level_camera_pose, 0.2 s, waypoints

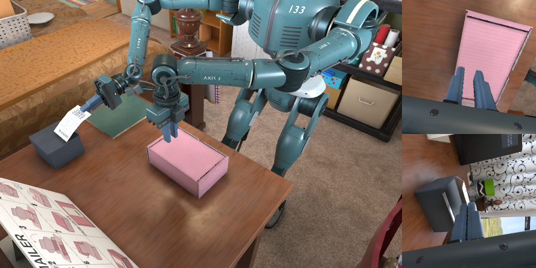R -372 592 751, -64 18 -74, -12 -98 -14, 0. L -83 566 602, 0 100 1, 66 -1 75, 16. Base. Camera 724, 0 68 73, 100 0 0
R407648438436518426488402486000 L479641401500600501566499575016 B500500500

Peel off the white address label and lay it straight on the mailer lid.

R436646435436517425489402487001 L479642401501600501566499575016
